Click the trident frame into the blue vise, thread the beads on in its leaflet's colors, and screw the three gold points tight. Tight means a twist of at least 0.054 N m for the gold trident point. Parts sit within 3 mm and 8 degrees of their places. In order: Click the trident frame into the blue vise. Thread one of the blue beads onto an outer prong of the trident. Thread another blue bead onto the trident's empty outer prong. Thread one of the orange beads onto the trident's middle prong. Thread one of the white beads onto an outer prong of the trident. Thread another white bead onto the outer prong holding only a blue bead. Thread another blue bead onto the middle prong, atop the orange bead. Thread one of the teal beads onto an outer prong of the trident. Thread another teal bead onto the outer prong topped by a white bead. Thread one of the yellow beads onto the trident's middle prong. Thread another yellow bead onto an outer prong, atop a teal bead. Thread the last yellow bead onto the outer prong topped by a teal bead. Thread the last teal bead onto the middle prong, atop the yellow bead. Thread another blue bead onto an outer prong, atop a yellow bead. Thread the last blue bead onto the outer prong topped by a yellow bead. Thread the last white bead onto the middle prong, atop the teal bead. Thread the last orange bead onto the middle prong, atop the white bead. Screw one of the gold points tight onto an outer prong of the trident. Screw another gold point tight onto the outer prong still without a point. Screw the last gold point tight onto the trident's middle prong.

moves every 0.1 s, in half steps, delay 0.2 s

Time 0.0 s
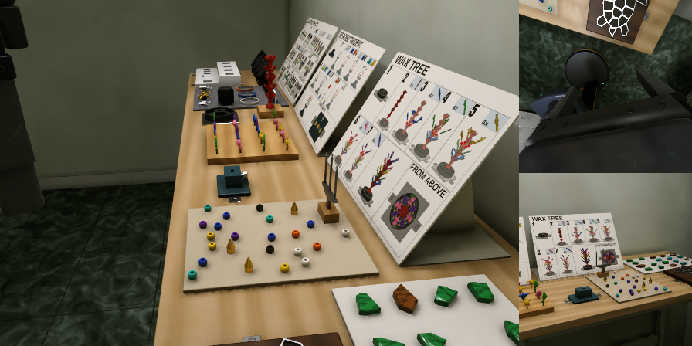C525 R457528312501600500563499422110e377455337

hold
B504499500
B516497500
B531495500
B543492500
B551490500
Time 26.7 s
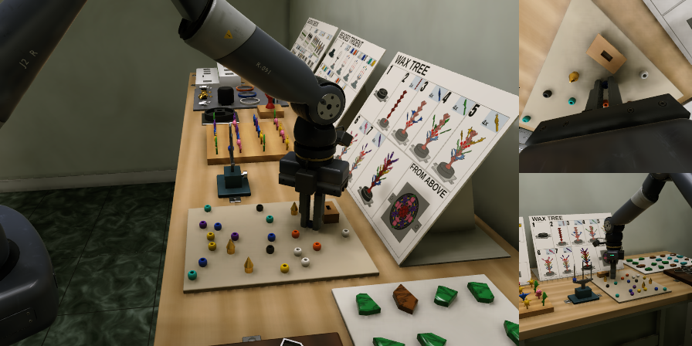C525 R523601410501600501588500453012e463488387

R469446529
R456442542
R446442550
R442440556
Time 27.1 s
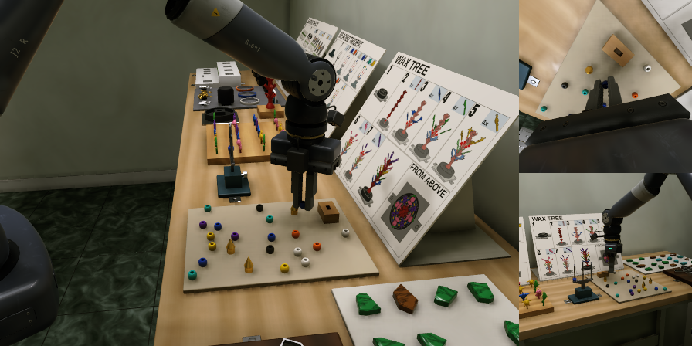C525 R519592415501600501588499453012e458483388

R442440556
R442440554
R444440554
R440444558
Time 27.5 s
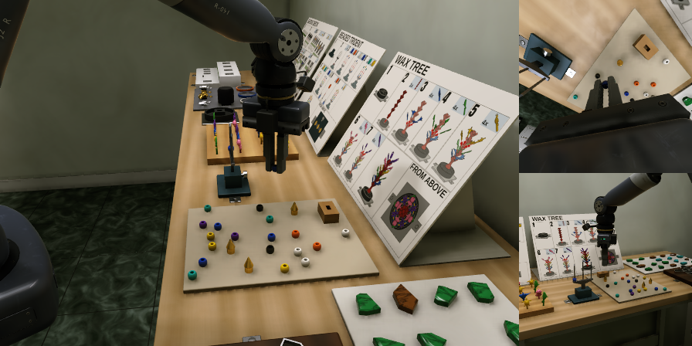C525 R506579427501600501588499453012e447474391

R440452558
R440466558
R446484552500500500500
R463500535
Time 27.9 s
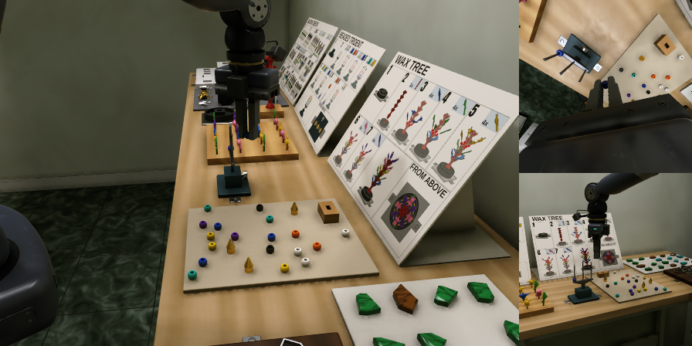C525 R493568440501600501588499453012e436469393

R481508517
R492506504
hold
hold
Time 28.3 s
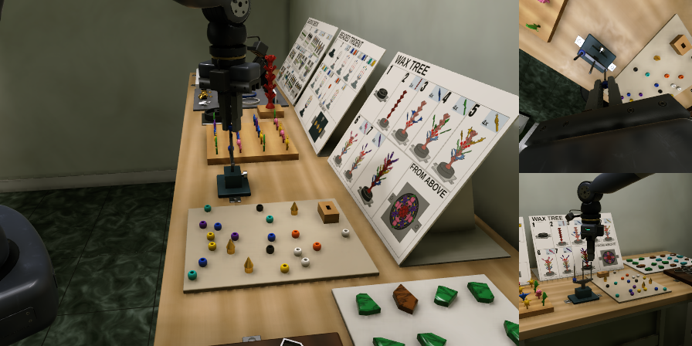C525 R486568447501600500588499453012e432468396

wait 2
R500504498
R502510500
R502514498
R500516498
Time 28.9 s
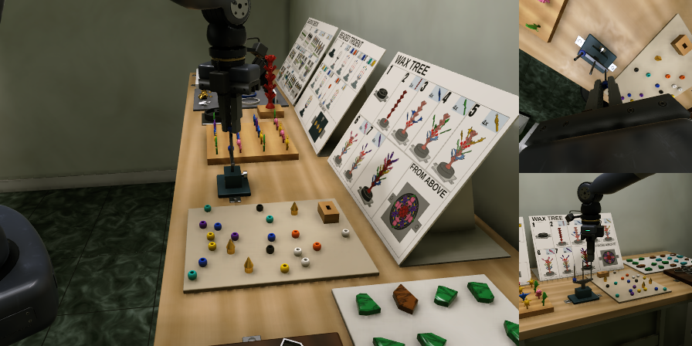C525 R486569447501600501588499453012e432468397

R498530498
R500544498
R500550498
R500552498
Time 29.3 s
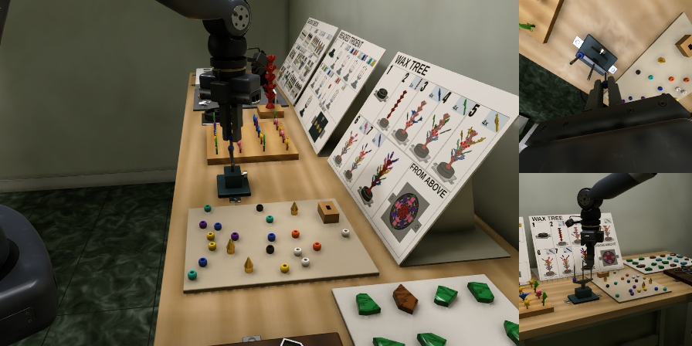C525 R487574447501600500588499453012e434470398

R500540498
R500524498500500500512
R500510498
hold
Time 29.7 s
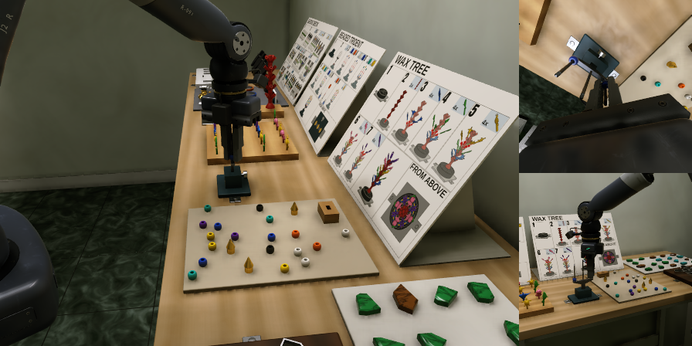C525 R487584447501600500588500453012e438474401

hold
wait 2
R498486498
R498468498
R500442498
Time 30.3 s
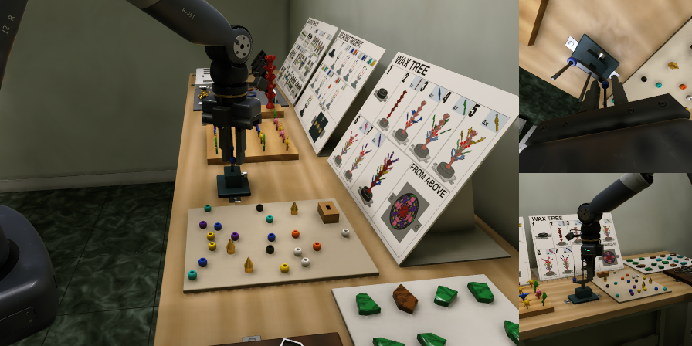C525 R487585447501600500588500453024e438474402

R502422496
R513422475
R528440451
R543480430
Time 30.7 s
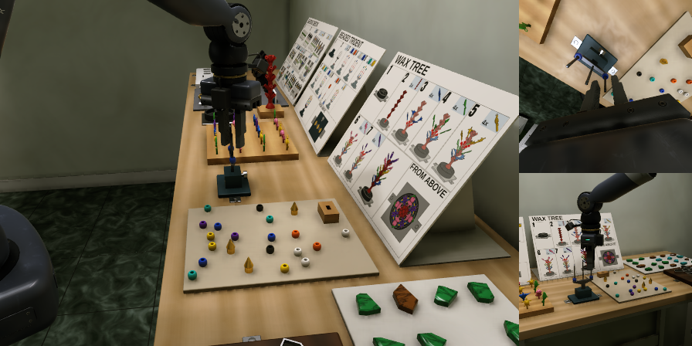C525 R487574447501600500588499453024e434470398

R551520420
R551546418
R549554420
R549558420
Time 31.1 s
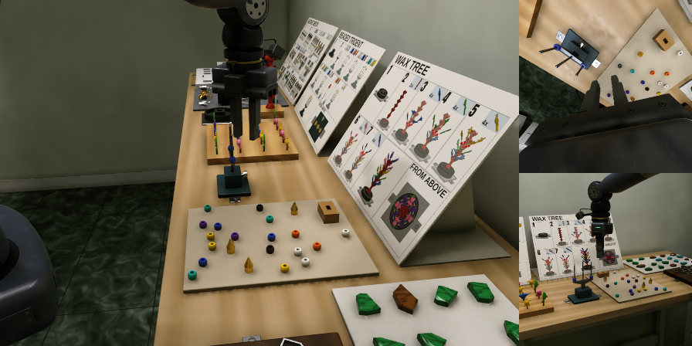C525 R496569434501600500588500453024e436468391

R547558422
R547558422
R545556426
R536550441
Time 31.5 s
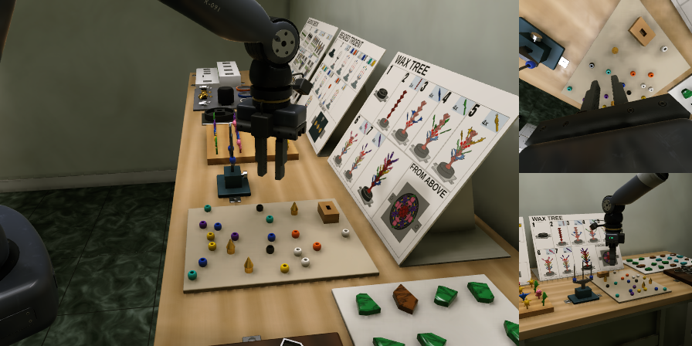C525 R507581416500600500588500453024e446472387

R526544457
R513536477
R504528492
R500514498
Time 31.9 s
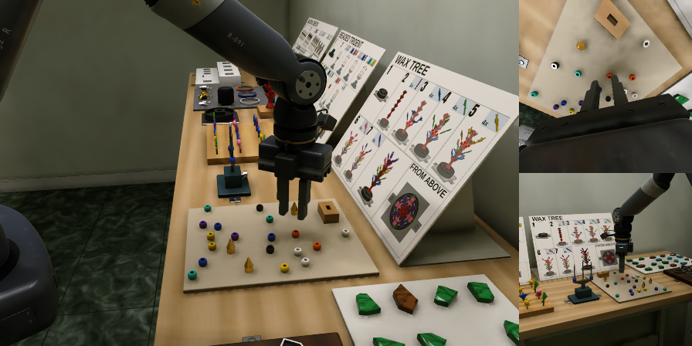C525 R515593403501600500588500453024e455478383

R498504500
hold
R498498500502500500500
hold
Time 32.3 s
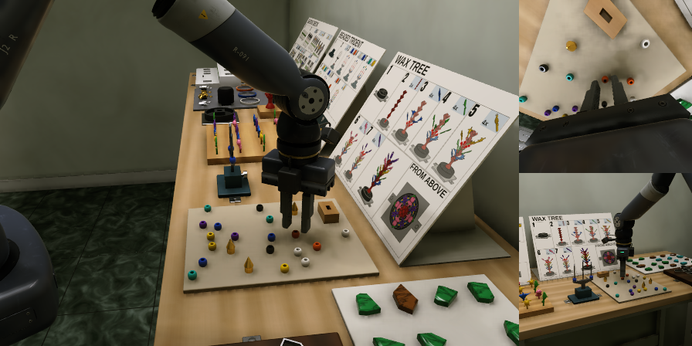C525 R516597402501600500588499453024e457481383

hold
R500508498
R500516498
R498520498
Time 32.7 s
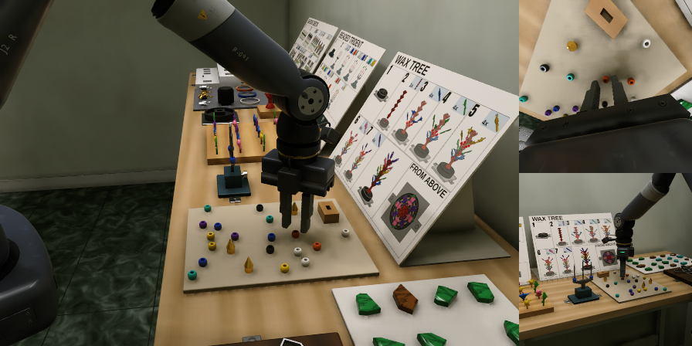C525 R516597402501600501588500453024e457480383

R498518500
R498510500
hold
hold
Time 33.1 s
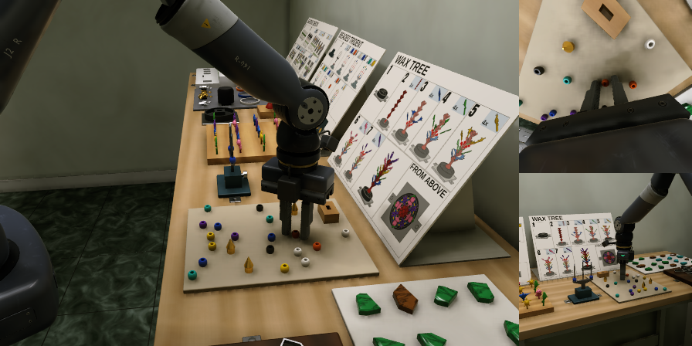C525 R516601402501600501588500453024e459483383

R500498498500500500476
hold
hold
hold
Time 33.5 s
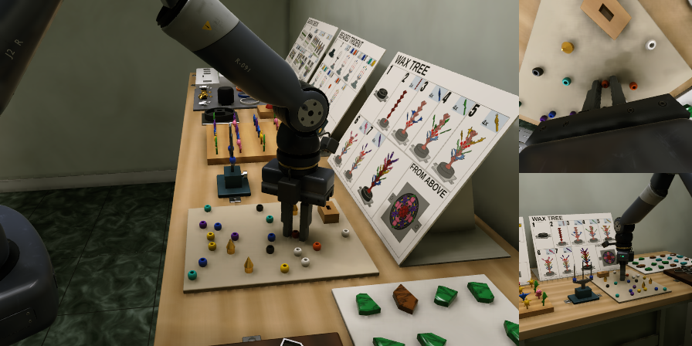C525 R516601402501600501588500453015e460483383

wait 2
R498486500
R494470504
R483454525
R470444547
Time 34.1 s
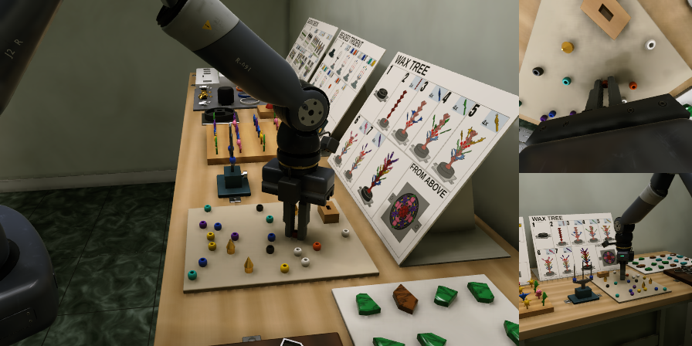C525 R516600402501600501588500453012e459482383

R463440565
R455438576
R453438580500500500500
R453438578
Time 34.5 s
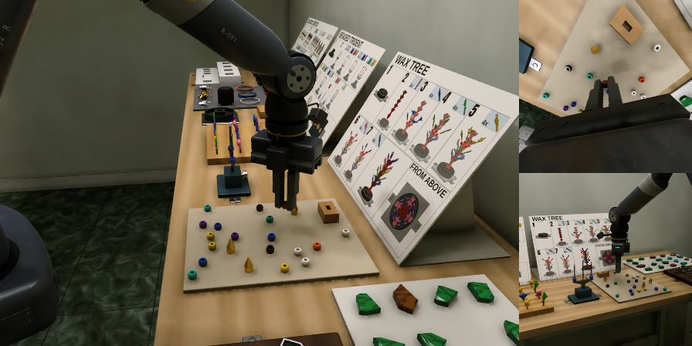C525 R511589412501600501588499453012e451476386

R453438578
R455440578
R455442580
R453446580
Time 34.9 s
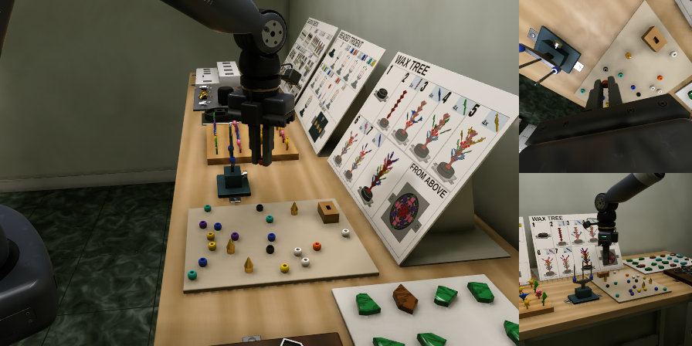C525 R500576429501600500588499453012e440470391

R453460578
R457480572
R470498553500500500500
R485508529
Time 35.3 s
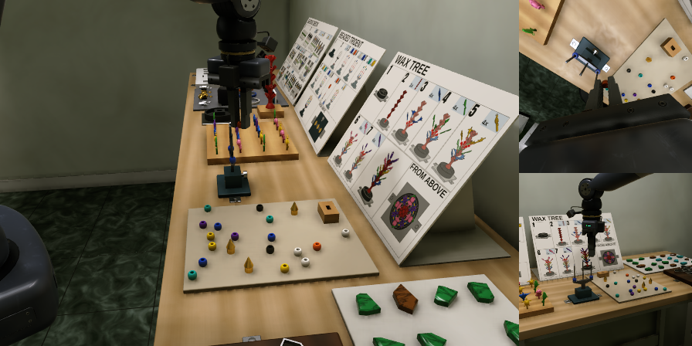C525 R490564447501600501588499453012e433468396

R494506510
hold
hold
R500498496
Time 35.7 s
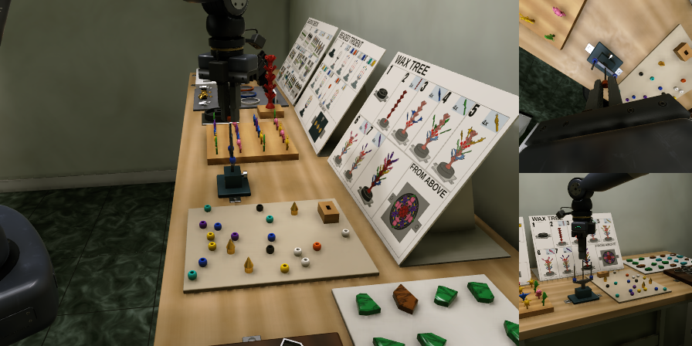C525 R486565455501600500588499453012e432470400

hold
hold
hold
R500498496
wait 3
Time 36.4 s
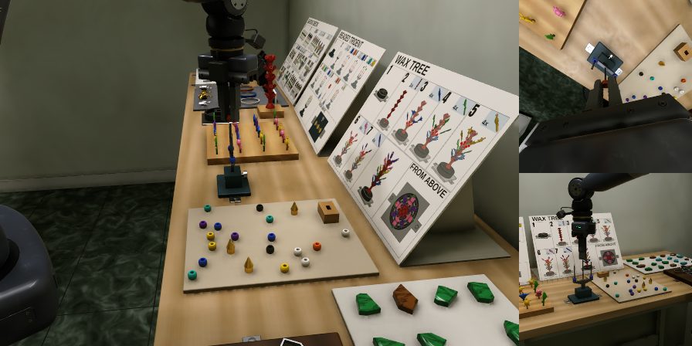C525 R486565455501600500588499453012e432470400

R498504500
R500510500
R500516500
R500522498
R500536498
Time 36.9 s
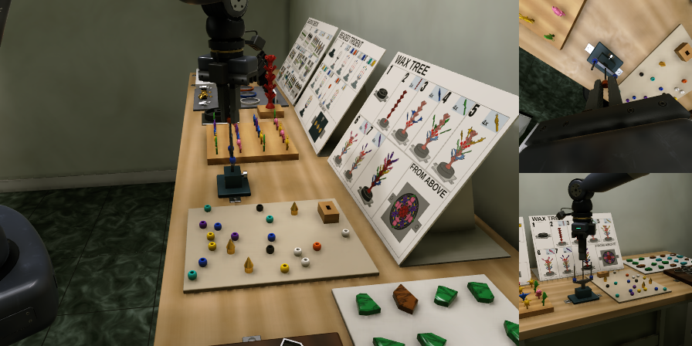C525 R486566455501600501588499453012e433470401

R500550498
R500560498
R500558498
R498544498
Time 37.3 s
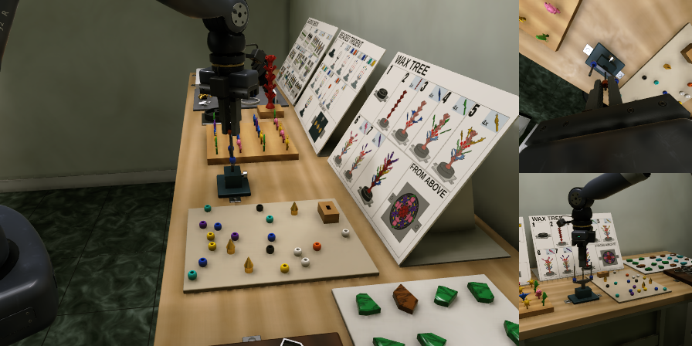C525 R486574455501600500588499453012e435473403

R500528498500500500512
R500514498
R500502498
hold
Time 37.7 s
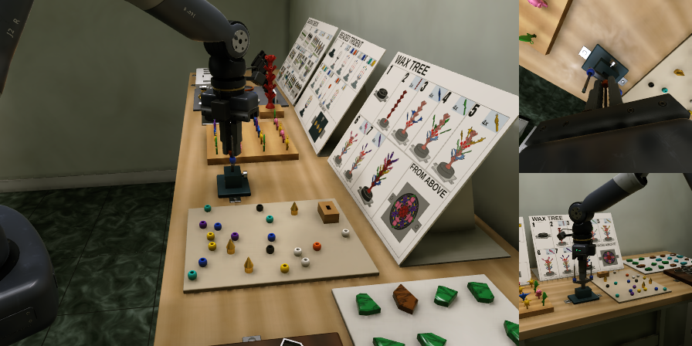C525 R486584455501600500588499453017e438476406

hold
hold
R498484498
R498468498
R500442498
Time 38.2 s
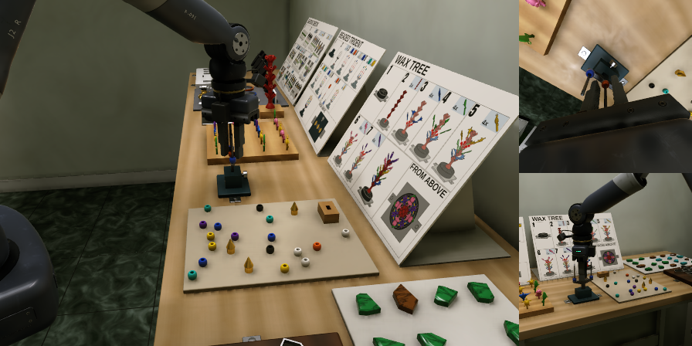C525 R486585455501600500588499453024e438477406

R502422496
R508410490
R519420477
R540464454
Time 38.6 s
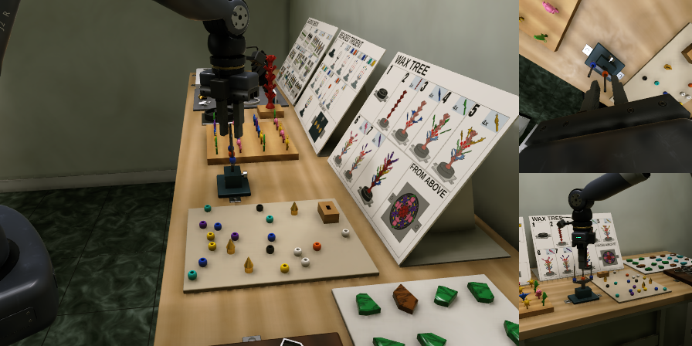C525 R486571455501600500588499453024e435472403

R562512436
R569538427
R569542425
R567542427
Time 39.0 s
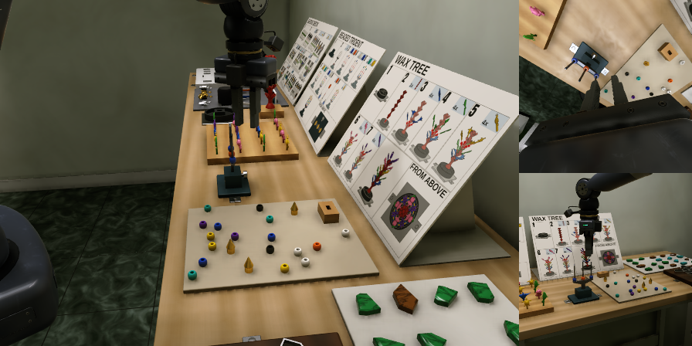C525 R496566444501600500588499453024e436470397

R569542427
R569542427
R569542427
R567542427
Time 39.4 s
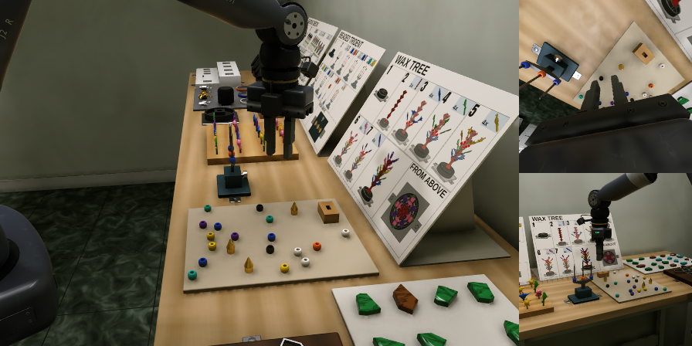C525 R512576429501600500588500453024e446475393

R567540429
R567540429
R565542431
R552538446
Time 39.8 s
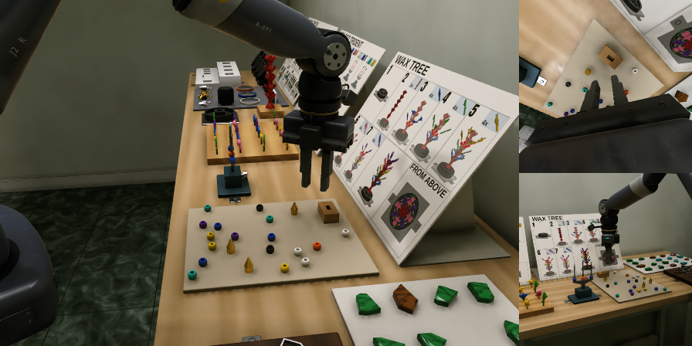C525 R527585413501600500588500453024e458482388

R537536461
R517532479
R506526492
R500514498502500500500
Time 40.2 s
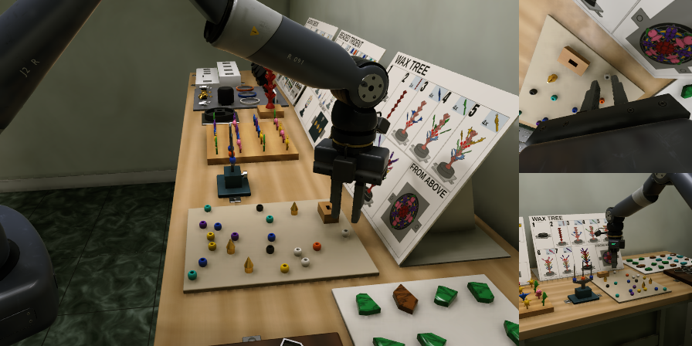C525 R538594403501600500588499453024e467491383

hold
hold
hold
hold
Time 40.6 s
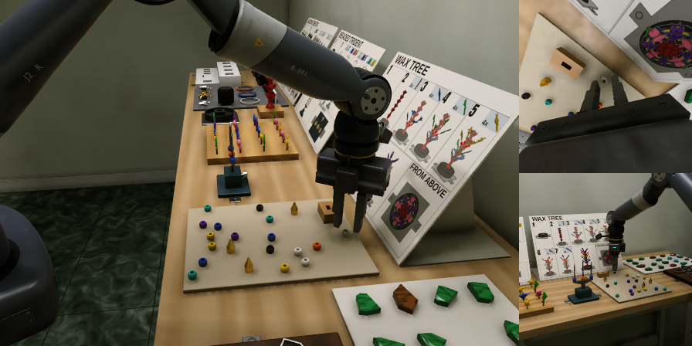C525 R538597402501600501588500453024e469494383

hold
R496498500
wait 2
R498498500
hold
R498500500
R498508498
R498516498
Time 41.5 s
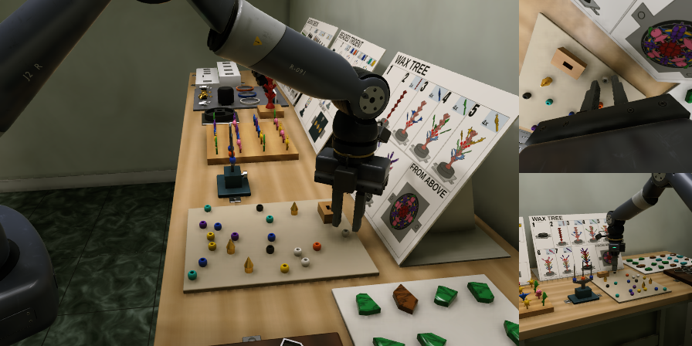C525 R538597402501600501588500453024e469494383

R498518498
R498516500
R498510500
hold
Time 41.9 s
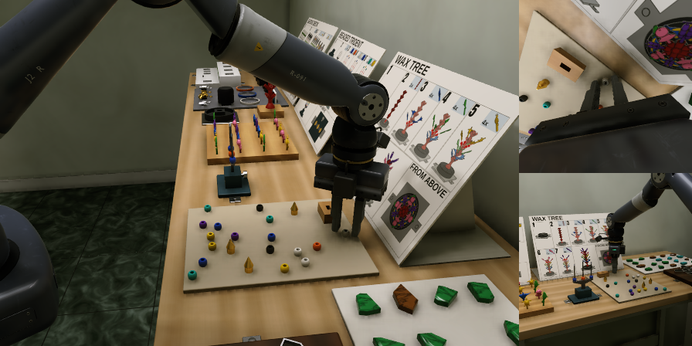C525 R538600402501600501588500453024e469495383

hold
R500498498500500498476
hold
R498498498500500500500
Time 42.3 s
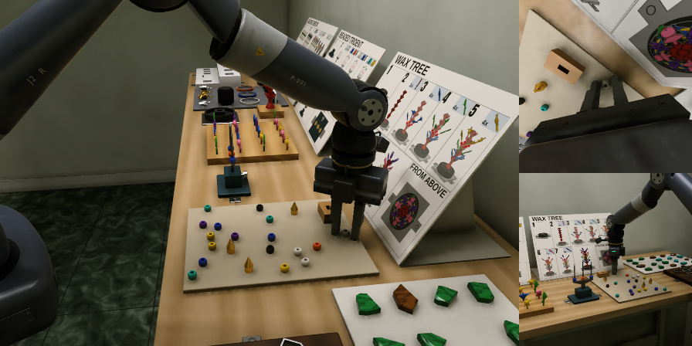C525 R538601403501600501588500453024e470496383

hold
hold
hold
R498486500
R494472504
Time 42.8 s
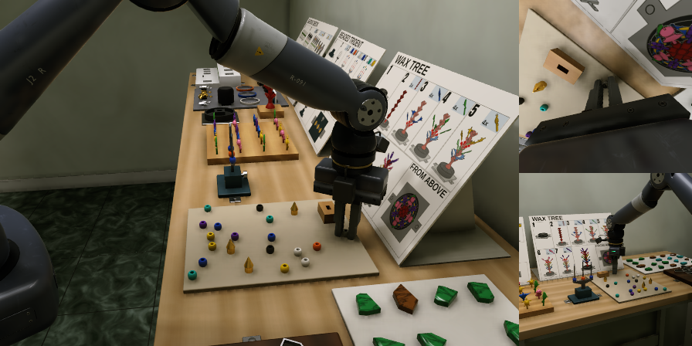C525 R538601402501600501588500453012e470496383

R477458523
R460450544
R446450560
R439452568
